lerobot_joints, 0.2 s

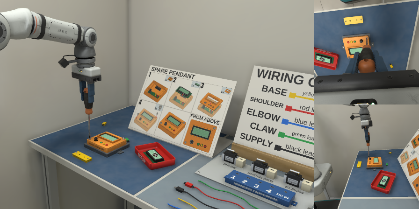R joints -6 12 92 0 76 12, 546 51 199, 0 0 -100, 10 99 0, 32. Torso joints 370. Camera -247 -787 566, 79 52 -32, 56 -83 2
{"j1.pos": -6.0, "j2.pos": 12.0, "j3.pos": 91.8, "j4.pos": -0.1, "j5.pos": 76.0, "j6.pos": 12.0, "grip.pos": 29, "t1.pos": 370.0}

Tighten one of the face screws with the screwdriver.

{"j1.pos": -6.1, "j2.pos": 12.1, "j3.pos": 91.9, "j4.pos": -0.2, "j5.pos": 76.0, "j6.pos": 41.6, "grip.pos": 20, "t1.pos": 369.9}
